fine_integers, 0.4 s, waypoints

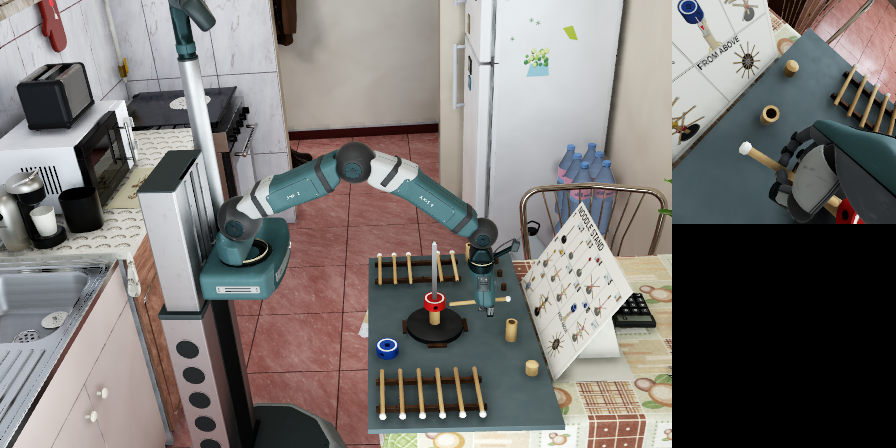R 682 13 88, 3 60 -80, -3 -80 -60, 0, tips 18 36 106, 21 54 108, 7 46 62. Base. Camera 531 -1474 1192, -13 86 -50, 99 11 -8
68224,1264,8770,-24955,516,-210,0,1776,3583,10650,2145,5402,10779,678,4559,6200,0,0,0

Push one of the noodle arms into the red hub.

68203,1463,9570,-24940,1106,-401,0,1945,4483,10250,2078,4336,9981,681,4556,6209,27,0,-5
